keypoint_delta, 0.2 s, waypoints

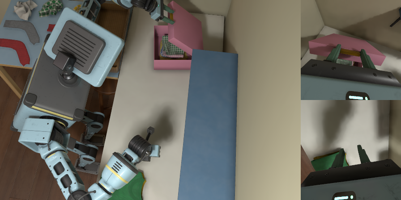R -4 1405 415, 23 96 14, 97 -21 -13, 40. L 101 1293 1117, 79 62 0, -1 1 -100, 60. Base. Camera 2399, -1 90 44, 100 1 0

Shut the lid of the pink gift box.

R500500500 L478517500501500503502499494
